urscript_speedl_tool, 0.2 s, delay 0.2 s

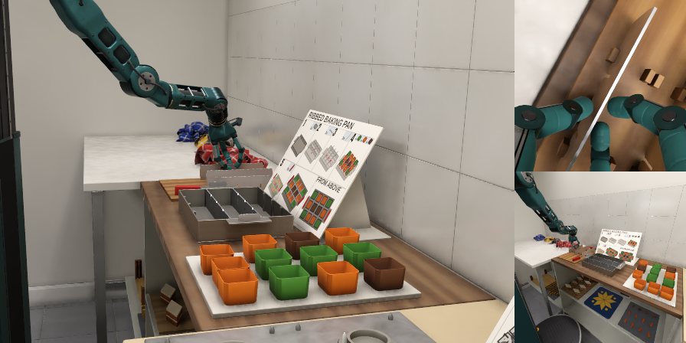R -76 366 1921, 31 95 9, 29 0 -96, 17, tips 0 -17 153, 15 8 152, -15 8 152. Base. Camera 424, 0 20 98, 100 -2 0

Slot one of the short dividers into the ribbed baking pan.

speedl(in_tool([0.000, 0.000, 0.000, 0.00, 0.00, 0.00]), a=5)
rq_move(243)
set_thumb([0.000, 0.005, 0.000])
set_index([0.000, 0.000, 0.000])
set_middle([0.007, -0.001, 0.001])
set_base([0.000, 0.000, 0.00])
